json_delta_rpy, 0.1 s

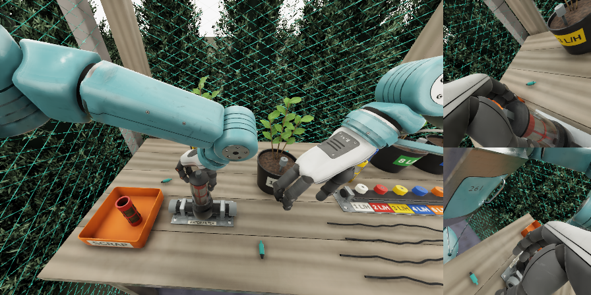R 351 -178 235, 0 0 -100, -10 100 0, 58, tips 15 10 125, 21 83 126, 4 83 126. L 471 30 160, 0 0 -100, -57 -82 0, 56, tips 15 -12 125, 21 -82 126, 4 -82 125. Base. Camera 202 -8 483, 79 -7 -61, -9 -100 0

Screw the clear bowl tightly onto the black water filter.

{"left": {"position": {"x": -0.1, "y": 0.2, "z": 0.5}, "rotation": {"roll": 0.2, "pitch": 0.1, "yaw": 0.4}}}
